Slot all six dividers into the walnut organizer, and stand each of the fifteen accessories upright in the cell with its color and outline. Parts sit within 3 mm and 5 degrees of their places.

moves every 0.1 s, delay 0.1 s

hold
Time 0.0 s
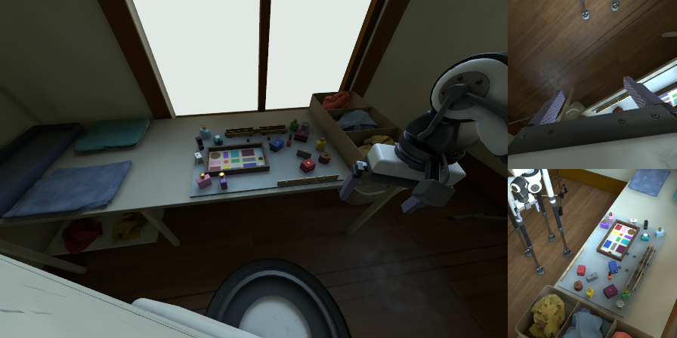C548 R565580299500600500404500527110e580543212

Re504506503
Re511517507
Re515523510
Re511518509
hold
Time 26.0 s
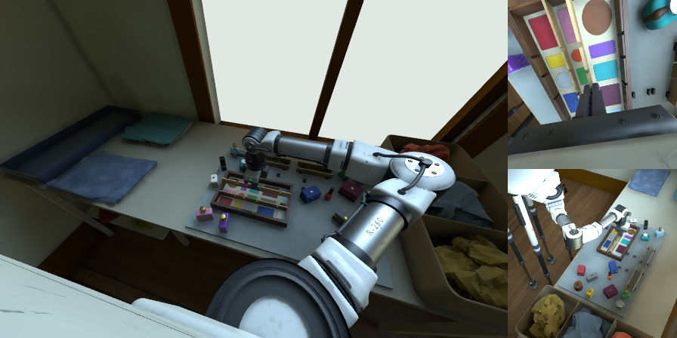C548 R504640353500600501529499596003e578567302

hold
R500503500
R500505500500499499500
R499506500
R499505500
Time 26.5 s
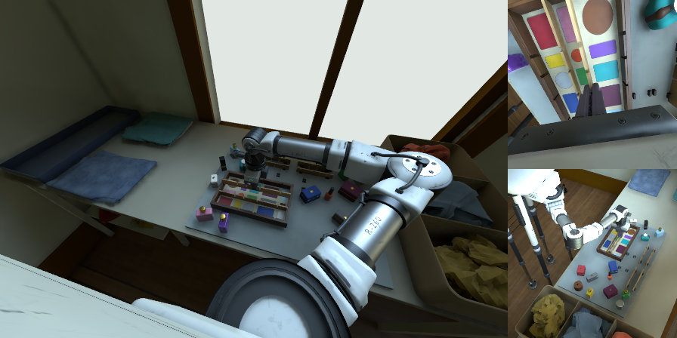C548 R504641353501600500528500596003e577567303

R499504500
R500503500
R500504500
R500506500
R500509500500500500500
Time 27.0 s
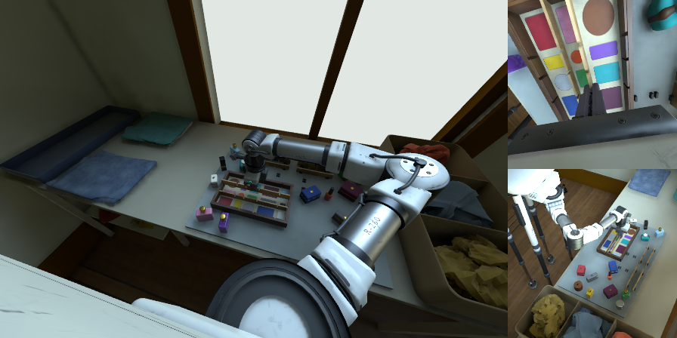C548 R503643353500600501528499596003e577568303

R501511500500500501500
hold
R501503500
hold
hold
R500493500
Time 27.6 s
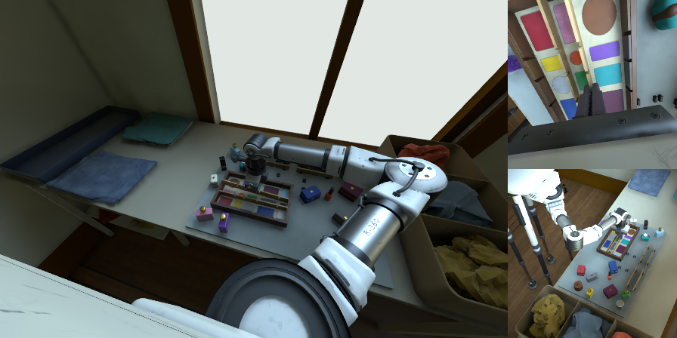C548 R503646353498600501528500596003e578571303

R500485500
R500481500
R501482500
R501485504
R502489509
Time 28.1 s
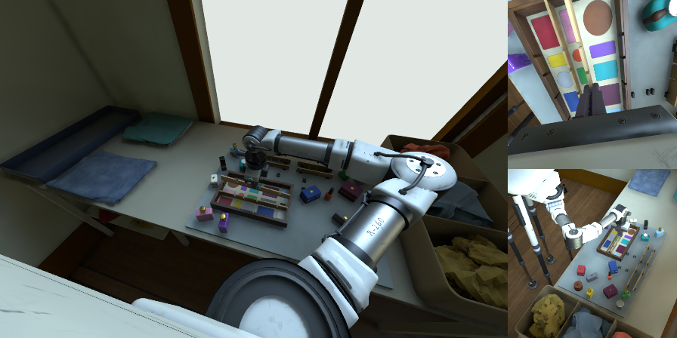C548 R504638353499600501528500596003e578567302

R505494518
R508498526
R509500530
R509500530500501500500
R506500522
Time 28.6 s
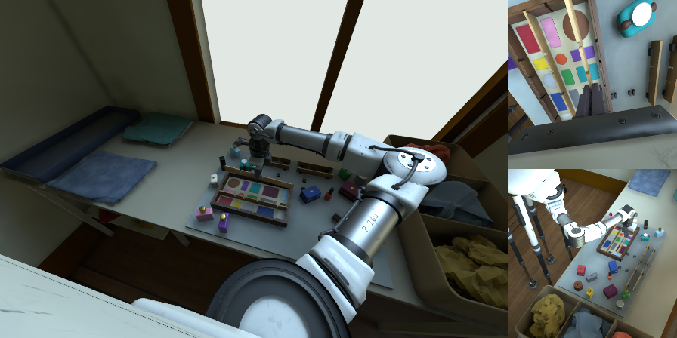C548 R507636365499600500528500596003e576566305

R503501513
R501507505
R501512501
R500514500
R500513500
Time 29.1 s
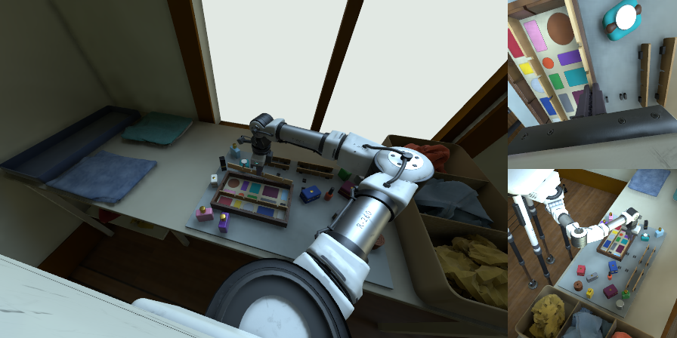C548 R509639370499600500529500596003e574568308

R500511500
R500509500
hold
hold
R500498500e501502499
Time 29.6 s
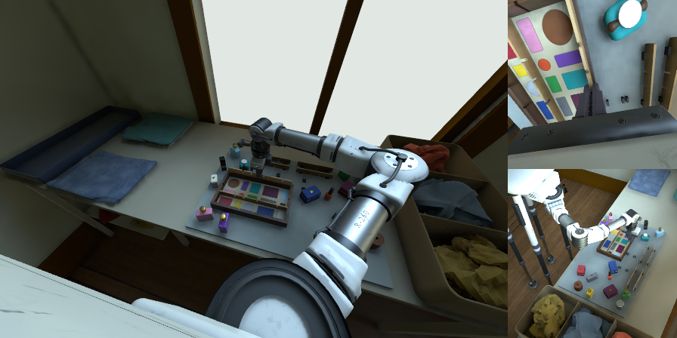C548 R509642371500600501529500596003e573570309

R500491499500499500500e501500499
R499489496e501495498
R497491491500500500500e502496497
R495496482e504496494
R493499474e506497492
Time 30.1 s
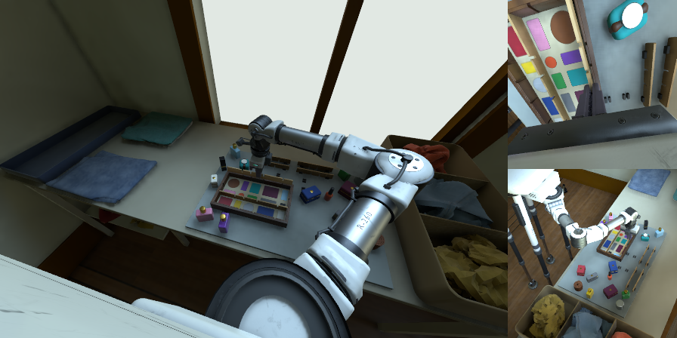C548 R508639367500600500528500596003e574569307

R491500470e507497491
R491500471499500500500
R494500478
R497500487
R499502495500500499500
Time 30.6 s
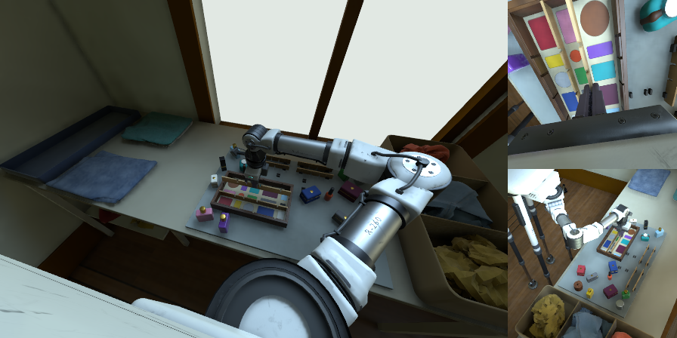C548 R504639354500600500528500596003e577567303

R499505499
R499504500499500499500
hold
R501500500
hold
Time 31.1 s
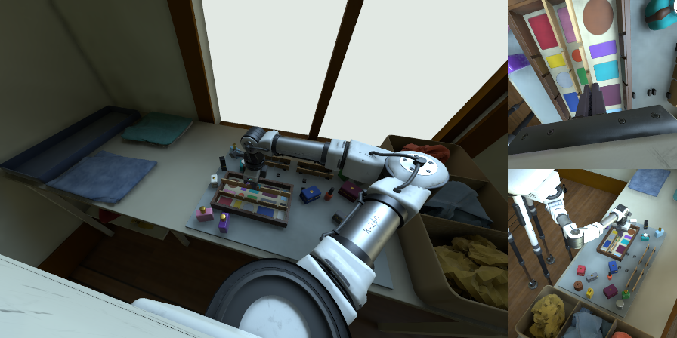C548 R504640353501600499528501596003e577568304

hold
hold
R500502500
R501504500
R501506500
R500506500
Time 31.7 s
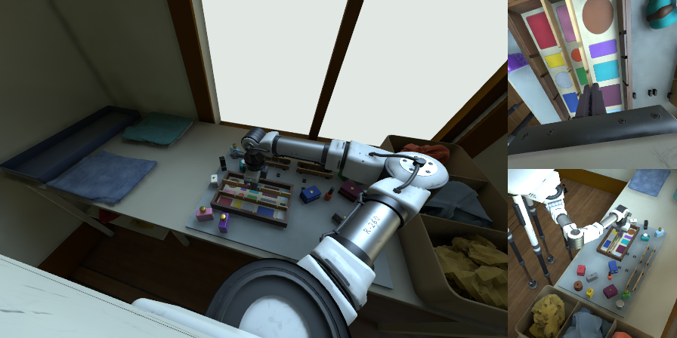C548 R504641353501600499528501596003e577568304

R499504500
R499502500
R499503500
R500505500500500501500
R500508500
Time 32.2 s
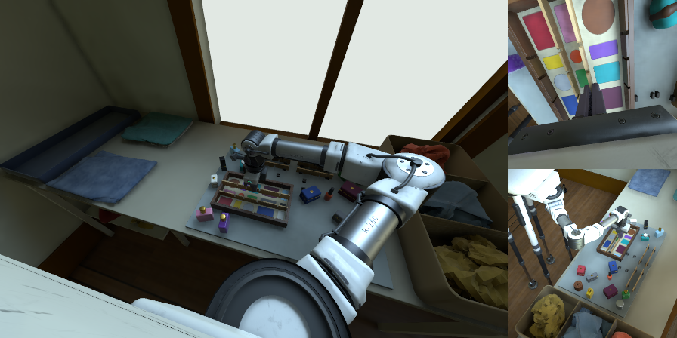C548 R504644353501600499529501596003e577570304

R501509500500500502500
R500506500
hold
R500500500
hold
R500501500
R500504500
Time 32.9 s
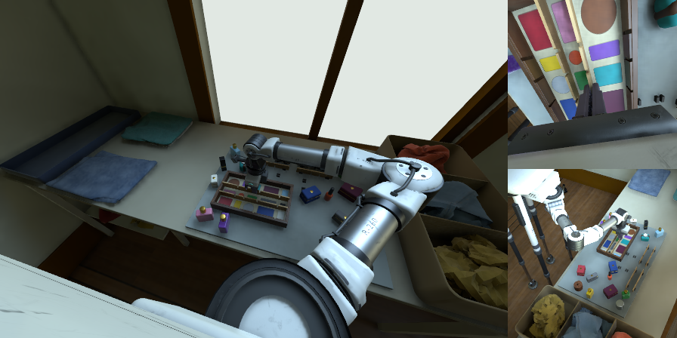C548 R504647353499600499529501596003e578571304

R500508500
R500509500
R500507500501500500513
hold
R500503500500500500500
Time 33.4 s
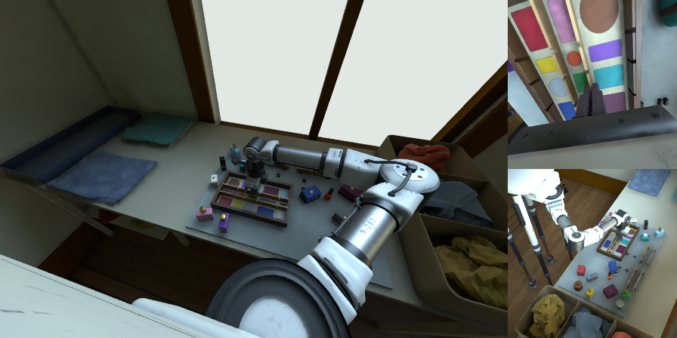C548 R504650353499600500529500596003e578573304

hold
hold
hold
R500499500
hold
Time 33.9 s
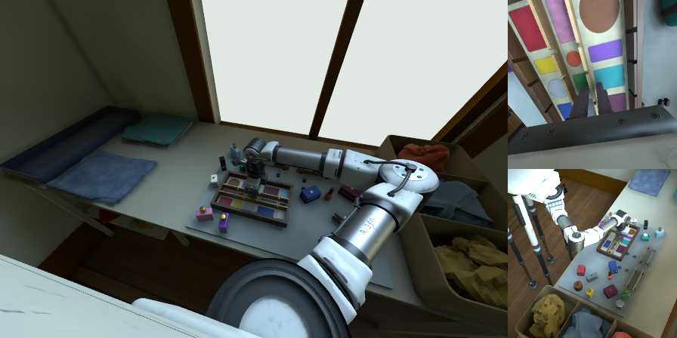C548 R504650353499600500529500596016e578573304

hold
R500494500
R500487500
R502480503
R504477508500500500506
R509483519
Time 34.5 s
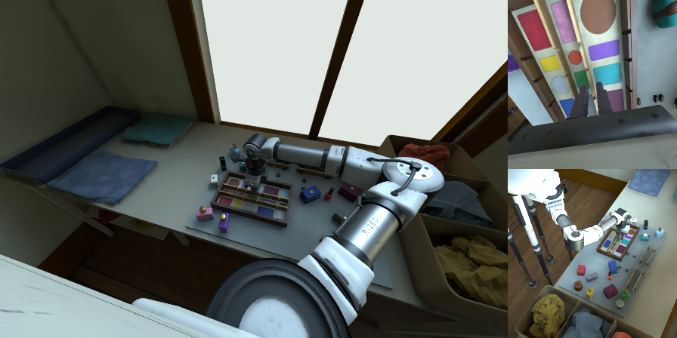C548 R504645354499600500529500596016e578570303

R514493531
R519499543
R523500551
R525500554500500499500
R525500554
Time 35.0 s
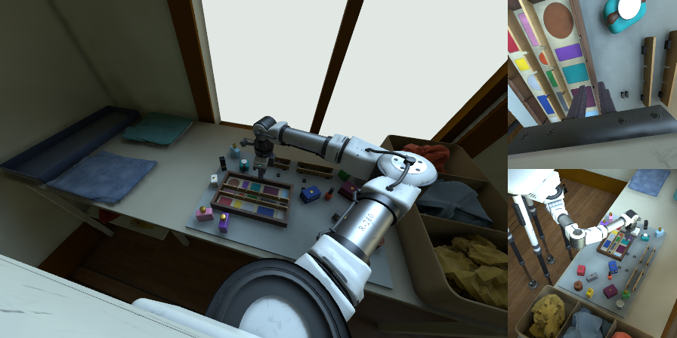C548 R514640375499600499529501596022e573570309

R523501549
R519501541
R513500528
R507500516
R503501507
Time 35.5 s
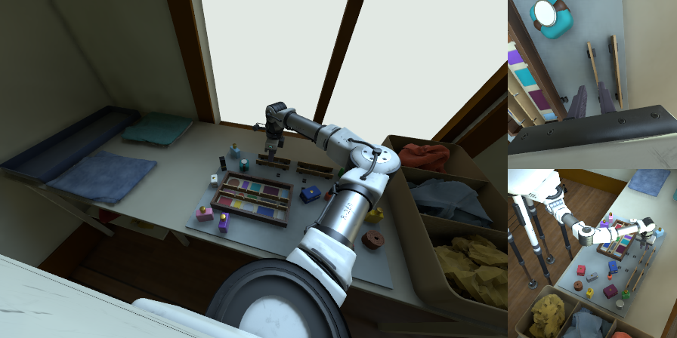C548 R523640395500600499529501596022e566573316

hold
hold
hold
R500504500
R500509500
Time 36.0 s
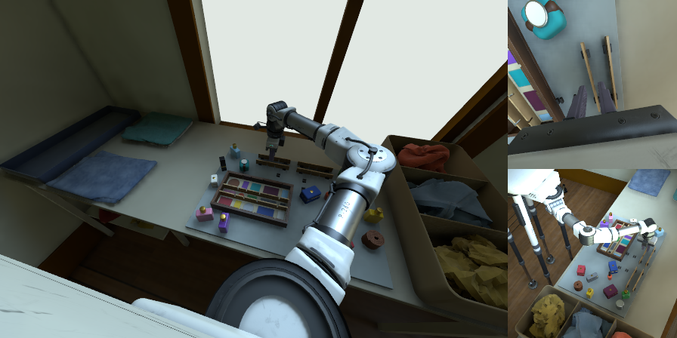C548 R524641397500600499529501596022e565573317

R499518499
R498523499501500500500
R498520500
R499513500500500500478
R500507500
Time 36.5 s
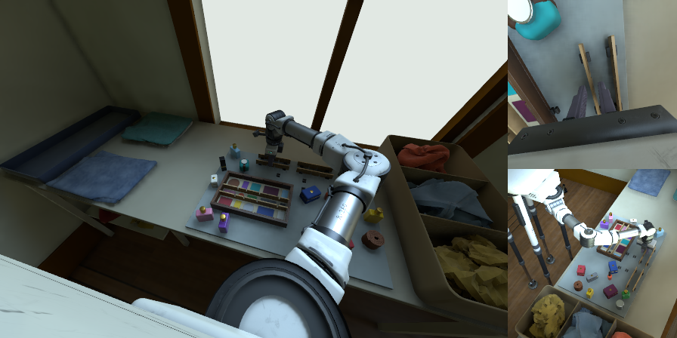C548 R524650397500600500529500596022e565578317

hold
R500501500
hold
hold
R500494500
R500487500
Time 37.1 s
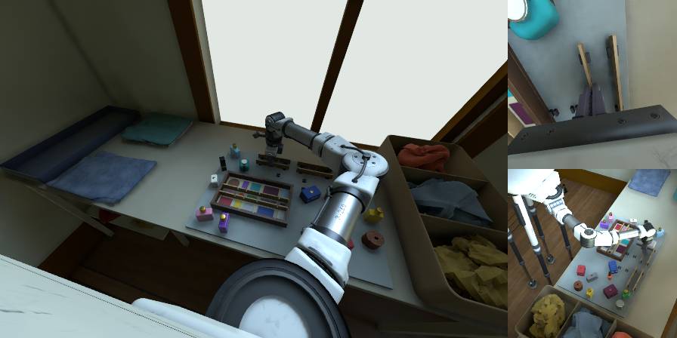C548 R524651397500600500529500596003e565578318

R500475500
R500467499
R498471498500498500500
R495482494500494500500
R488492487499486500500
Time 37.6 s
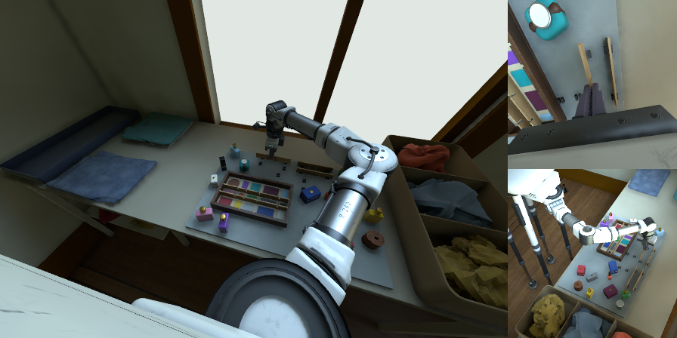C548 R523638396500600500526500596003e566571316

R481497479499478500500
R475500472500471500500
R471500467500467501500
R469500465499465501500
R469500465499464501500
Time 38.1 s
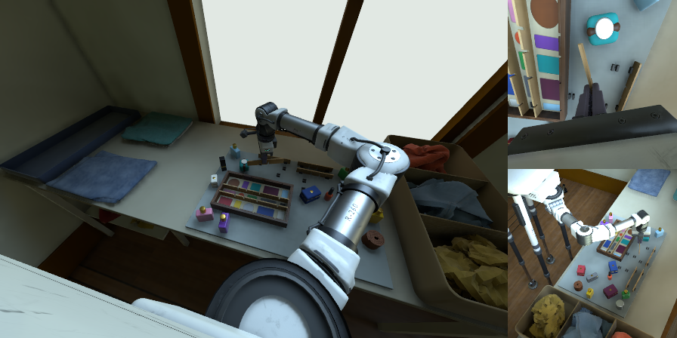C548 R511637382500600500478500597003e569570313

R469500466499464501500
R469500466499464501500e500505501
R469500466499464501500
R469500466499465501500
R472501470499468501500
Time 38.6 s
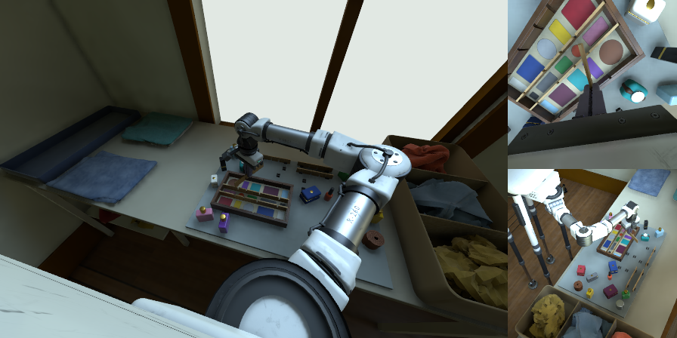C548 R495637365500600499425501567003e569571314

R477503475499473501500
R485507483499482501500
R491510490500490500500
R496508496500496500500
hold
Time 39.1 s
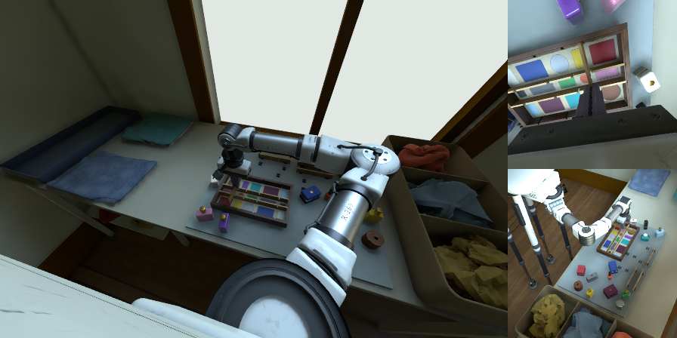C548 R485640354500600497405500530003e566573316

hold
hold
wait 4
R501502500
R501504499
R500505499
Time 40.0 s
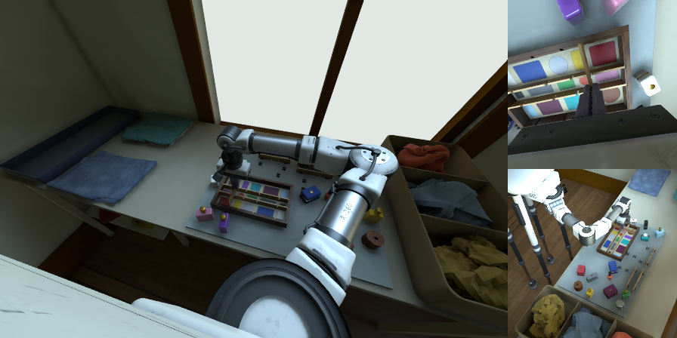C548 R485641354500600497404500529003e566574316

R500505500
hold
R500503501
R500505500501500500500
R500507499503500499500
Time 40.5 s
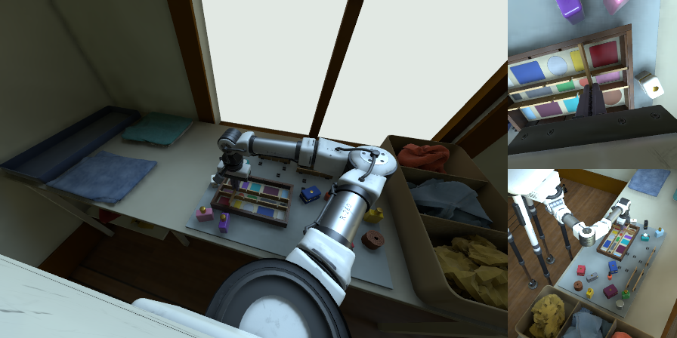C548 R485643354500600497404500529003e566575317

hold
R500502500
hold
hold
R500504500
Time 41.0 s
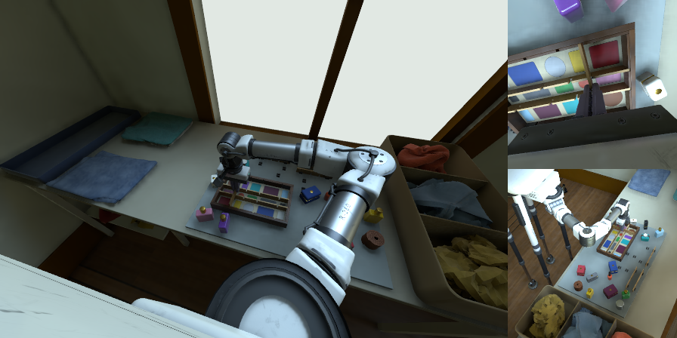C548 R484645354500600500404500529003e566575317

R500508500
R500509500
R500509500
R500508500
R500506500500500500513
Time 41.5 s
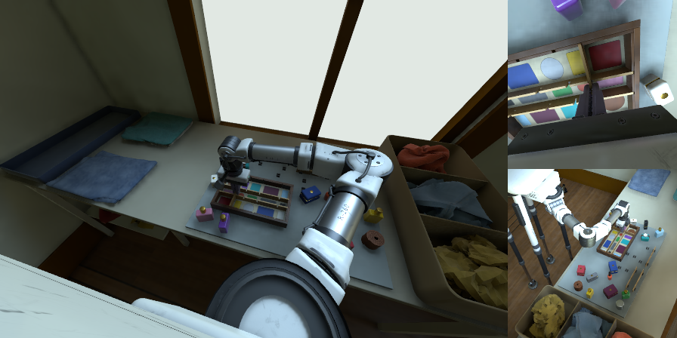C548 R485649354500600500404500529003e566577317

R500503500
hold
hold
hold
R500500500
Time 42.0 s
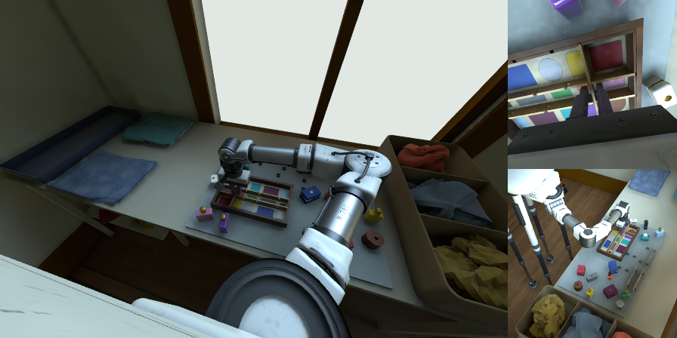C548 R485650354500600500404500529016e566578317

hold
hold
R500494500
R501487501500501500500
R503480504500503500500
R507477508500507500506
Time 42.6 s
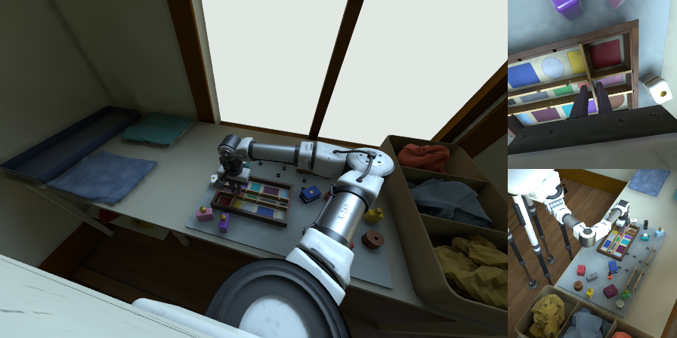C548 R485646354500600500405500530016e566576317

R515483517500515500500
R523493527500523500500
R530499535500529500500
R535500540500533500500
R536500541500535500500
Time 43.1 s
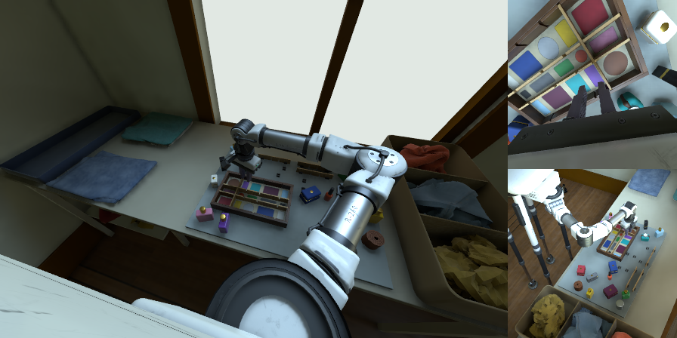C548 R496641367500600500423500564022e568573314

R536500542500536500500
R537501542501536499500
R537501542501536499500
R536500542500535500500
R535500541500534500500
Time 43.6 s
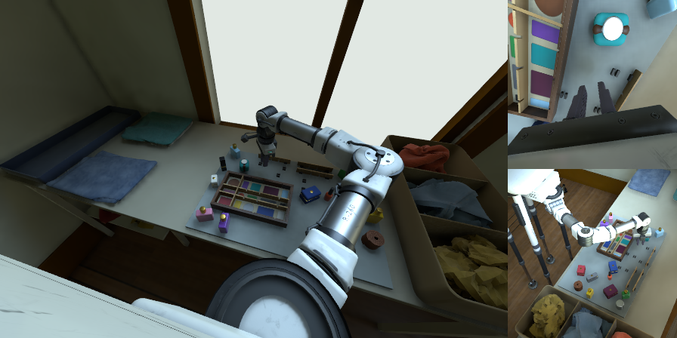C548 R519640392500600500487500599022e567574316

R532501537501531499500
R527500531501526499500
R518500521501518500500
R509500512500510500500
R504500506
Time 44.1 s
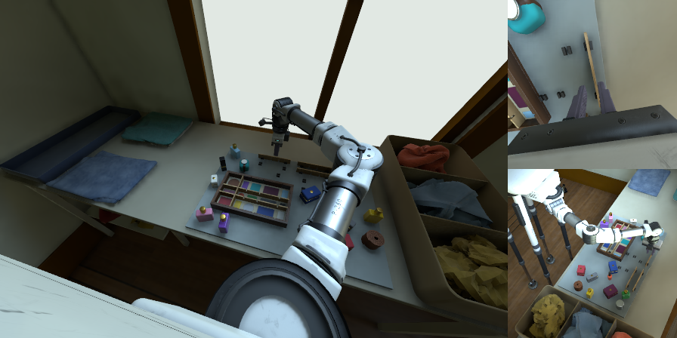C548 R531641405500600500527500596022e561575320

hold
R500500500501500500500
hold
hold
R499504500
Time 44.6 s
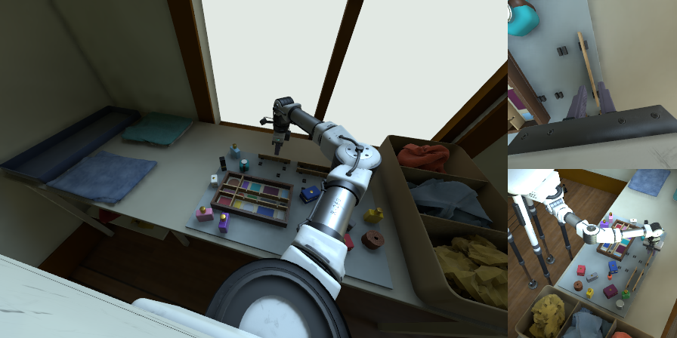C548 R531640406500600500529500596022e561575321

R499510500
R499518499
R500523499
R500520500
R499513500500500500478
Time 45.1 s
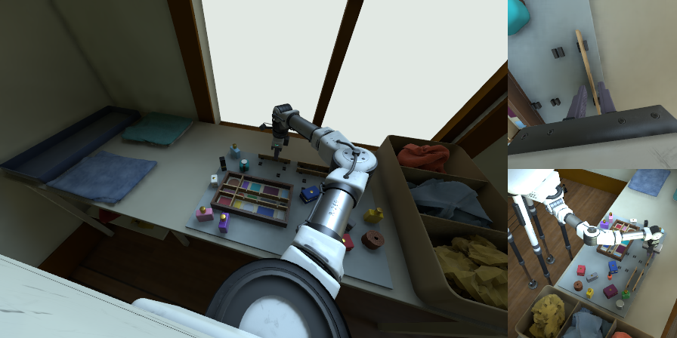C548 R531649406500600500529500596022e561579321

R499507499
R500504500
hold
hold
hold
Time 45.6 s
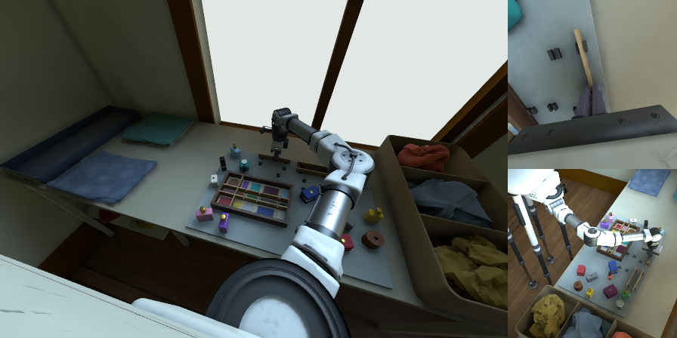C548 R531651406500600500529500596004e560581321

hold
hold
R500494500
R500486500
R500475500
R500469499500501500500
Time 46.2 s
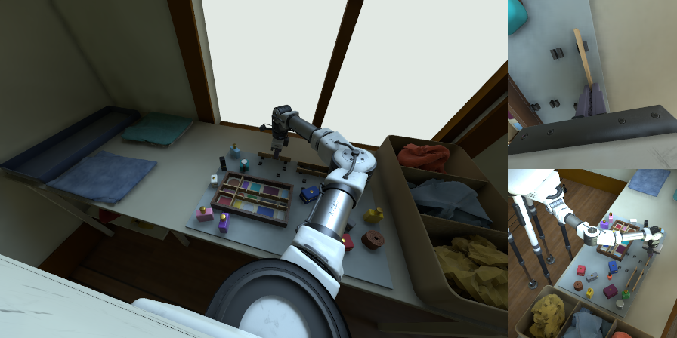C548 R531647406500600500529500596003e561579321

R498473497500503500500
R495484492499506500500e504494496
R489493482499514500500e509496493
R482498473499522500500e513495489
R476499464499528500500e516492485
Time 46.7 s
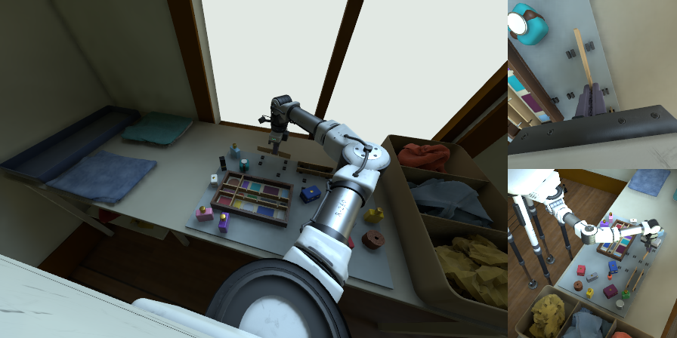C548 R527637400500600500544500590003e563573319

R472500458499533500500e516491484
R471500455499536500500e514493486
R470500454498537500500e511493488
R470500455498537500500e508490490
R470500455499536500500
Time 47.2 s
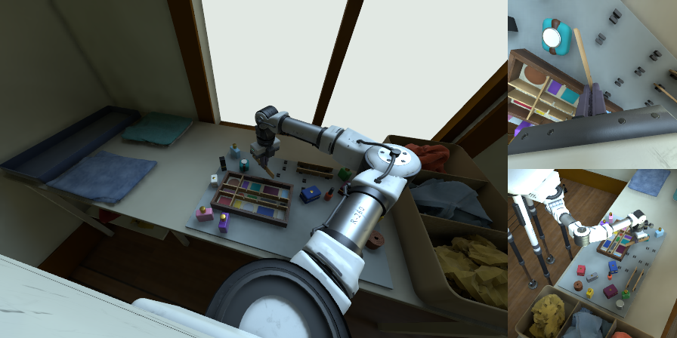C548 R512637378500600499588501547003e571569311

R470500455499536500500
R471500456498536500500
R474501461498532499500
R478502467499527499500
R485505477499519500500
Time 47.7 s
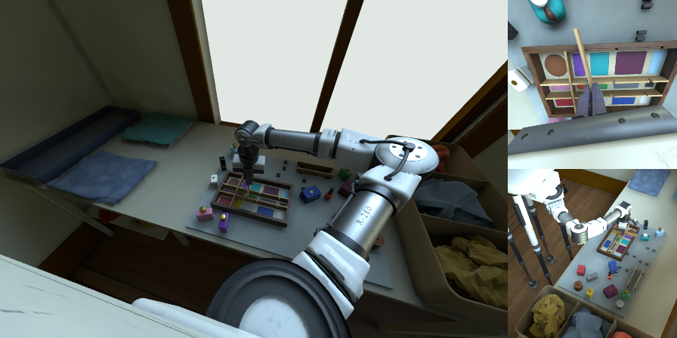C548 R497638355500600498599500486003e572563308

R491508487499511500500
R496507495
R499503499500501500500
R500500500
hold
hold
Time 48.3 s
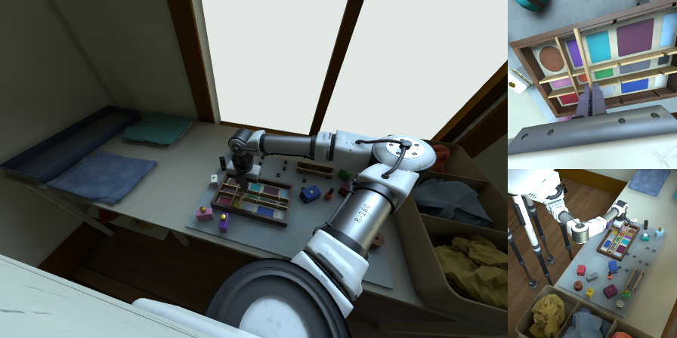C548 R493640350500600498596500471003e571562309

R500502501
R500505502501500500500
R500506501
R500505500500500500500
R500503501
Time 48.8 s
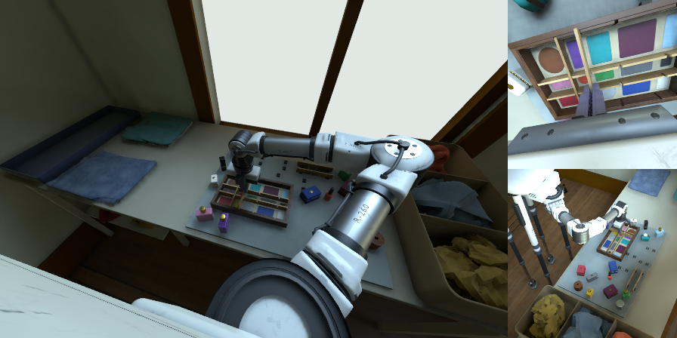C548 R493642350500600498596500471003e571563309

R500503502
R500505500501500500500
R500507500503500499500
R500505500
hold
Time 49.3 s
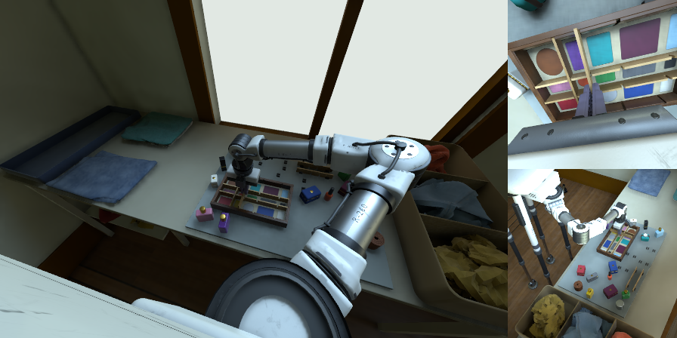C548 R493645351500600500596500471003e571564310

R500500500
hold
R500501500
R500504500
R500508500
R500509500
R500509500
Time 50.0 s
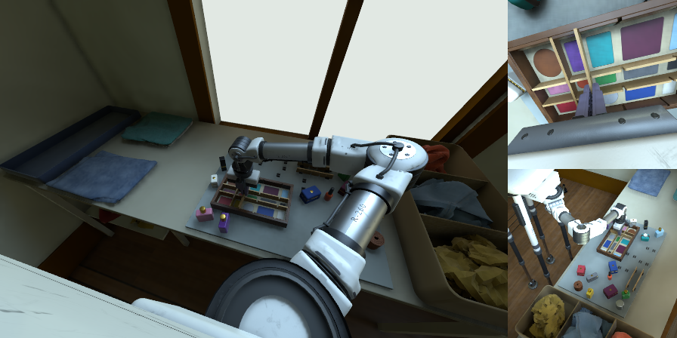C548 R493647351501600501596500471003e571565310

R500508500
R500506500501500500513
R500504500
hold
hold
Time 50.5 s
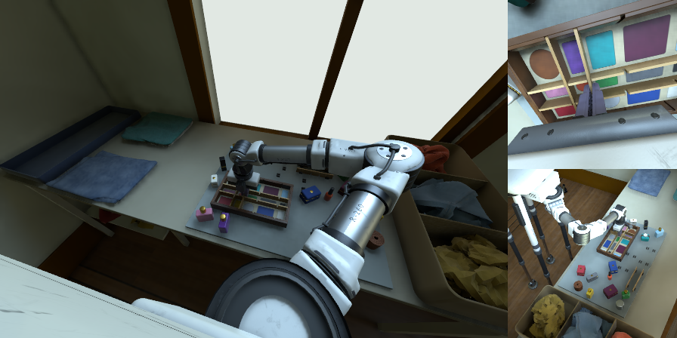C548 R493650351501600501596500471007e571566311

hold
hold
hold
hold
R500493500
R501485500
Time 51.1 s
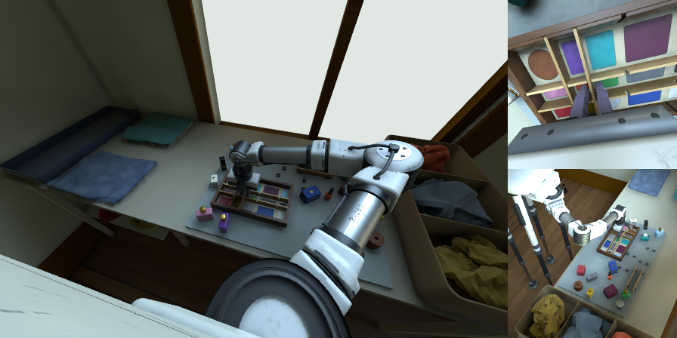C548 R493650351501600501596500471016e571566311

R504479502500498500500
R510477506500494500506
R522484514499488500500
R535494521499481500500
R546499528500475500500
